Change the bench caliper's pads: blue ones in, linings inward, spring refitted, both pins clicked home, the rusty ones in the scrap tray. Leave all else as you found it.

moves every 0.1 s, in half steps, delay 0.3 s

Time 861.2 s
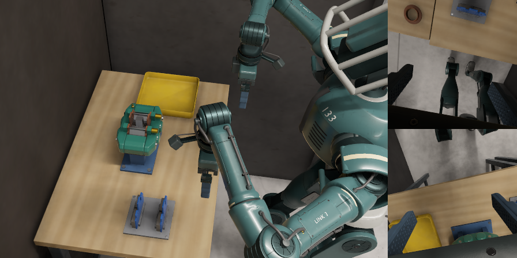C549 R547736491499600500487500401110e568692562 L520734411501600500513500599110e546697344

hold
B501502502
B504506507
B507511514
B511517521
B514523528
B517528533
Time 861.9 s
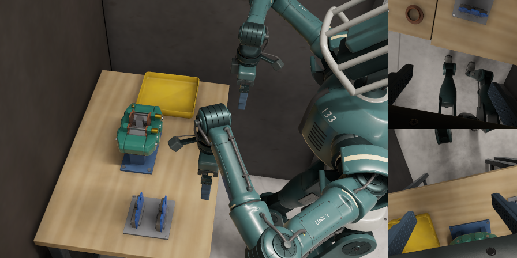C549 R545736489499600500489500401110e567692560 L519734409500600500512500599110e546697342

B519532538
B521535542
B522537544
B523538545
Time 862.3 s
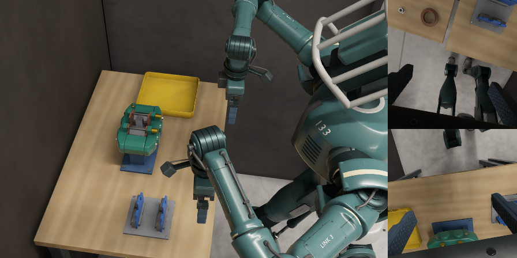C549 R535736473499600500497500400110e552692548 L516734391501600500503500600110e548697328

B523538546
B522538545
B521536543
B519533540
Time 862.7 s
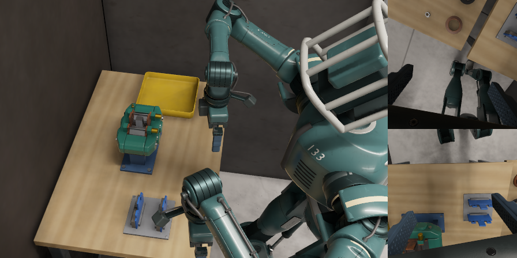C549 R522736446500600500510500400110e529692523 L513734363501600500490500600110e553697306

B517529535
B515525530
B513520524
B509514517
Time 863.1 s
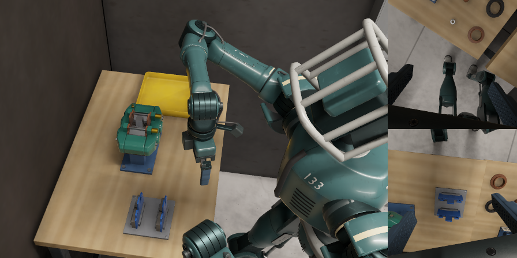C549 R513736420500600500522500402110e510692497 L514735336501600500478500598110e561697284

B505508510
hold
hold
hold
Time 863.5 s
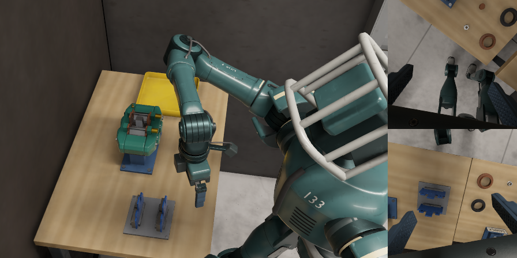C549 R509736406500600500528500404110e500692480 L516735322501600500472500596110e567697271

hold
hold
R488510533500540500492
R474520566500582500484
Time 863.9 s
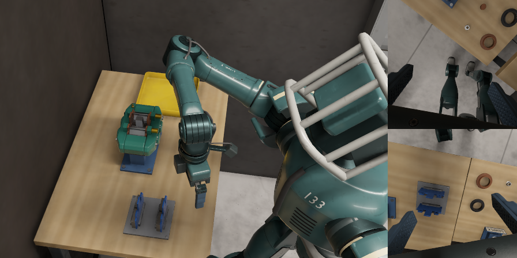C549 R509736406500600500528500404110e500692479 L516734322501600500472500596110e567697270

R468526586500606500500
R466526588502610500485e552520583
R466526588502612500500e557520578
R466526586502612502491e559524574
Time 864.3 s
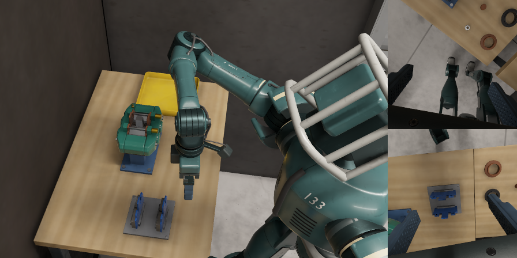C549 R506739414500600500491499400095e503694486 L516734322501600500472500596110e567697270

R468526588500612500500e560528564
R466528588500612500491
R466528588502610500500
R468526588502610500491
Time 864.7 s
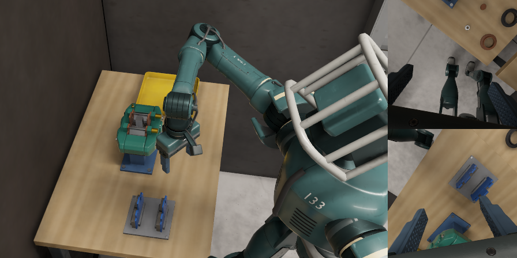C549 R499744432500600500422500437076e514699502 L516734322501600500472500596110e567697270

R466526588502612502500
R468526586502612502491
R466526586502612502500
R466526586500610500492
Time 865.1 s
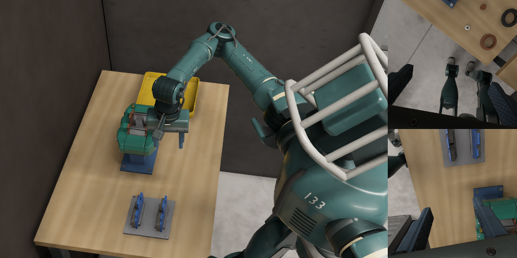C549 R492750451500600500401500513059e527705514 L516735322501600500472500596110e567697270

R466526588500610502500
R468526586502610502492
R470526584502606502500
R471522574500596502500
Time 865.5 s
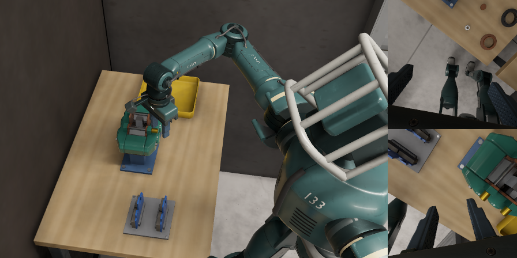C549 R485756469501600500440501580042e537710519 L516735322501600500472500596110e567697270

R483514547500560500500
hold
R498500500502502500500
hold
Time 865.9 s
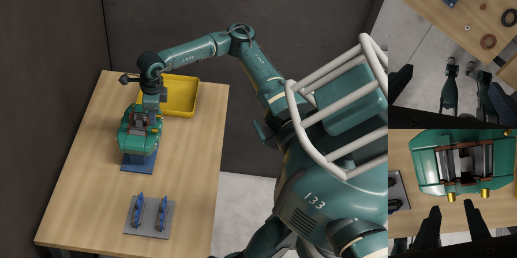C549 R478761485500600500508500600034e543712522 L516734322501600500472500596110e567697270

hold
R507520491500500500500
R511540483
R511552483
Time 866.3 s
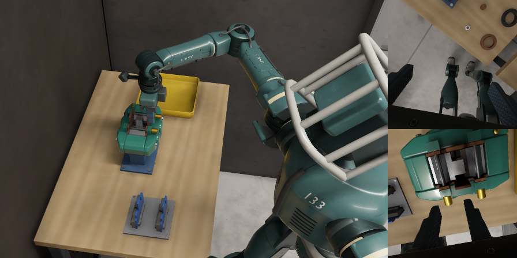C549 R478761486500600500512500599034e543712522 L516735322501600500472500596110e567697270

R507552489
R504550494
R502544498
R500526500
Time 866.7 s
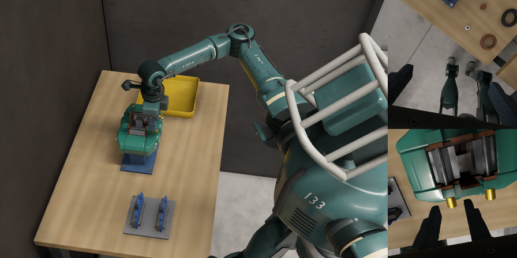C549 R480769483500600500512499599034e543712522 L516734322501600500472500596110e567697270

hold
R500500500
R500500500500502500466
hold
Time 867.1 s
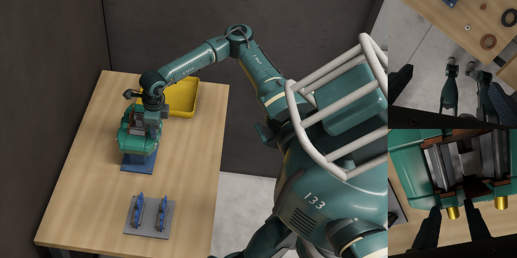C549 R480776483500600500512500599034e543712522 L516734322501600500472500596110e567697270

R500500500
hold
hold
hold
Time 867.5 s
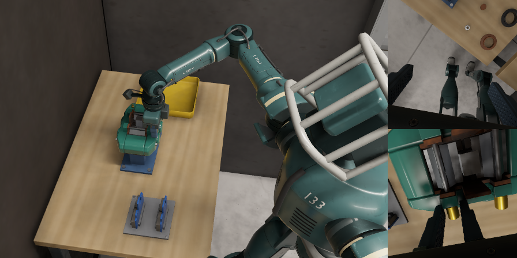C549 R480776483500600500513500599018e543712522 L516735322501600500472500596110e567697270

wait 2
R520500497
R540500493
R559500490
R565498490
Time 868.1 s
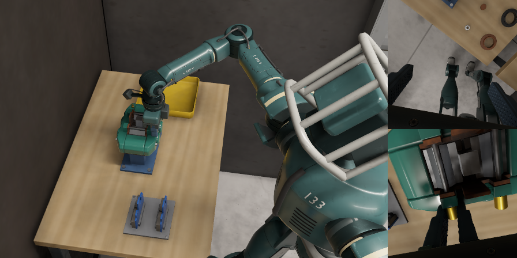C549 R480776483500600501513499599014e543712522 L516735322501600500472500596110e567697270

R565498490
R566498492
R564500492
R558500492e544506505
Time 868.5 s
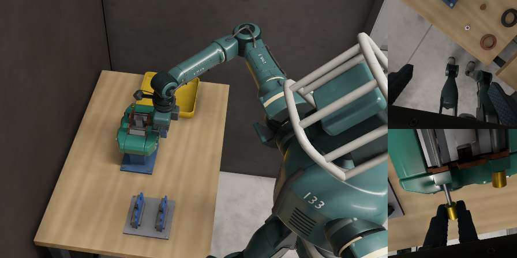C549 R489776482499600501513500599014e549712524 L516735322501600500472500596110e567697270

R530500496
hold
hold
hold
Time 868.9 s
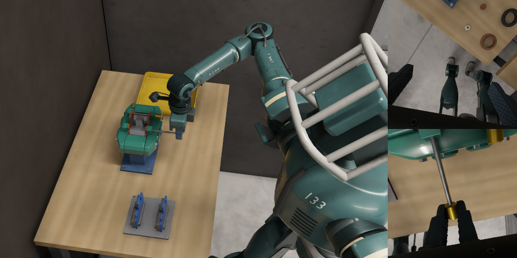C549 R501776480500600500513500599014e558713525 L517734322501600500472500596110e567697270

R500506500501500508500
R500512500501498514500
R500510500501498512500
R500506500500500506514
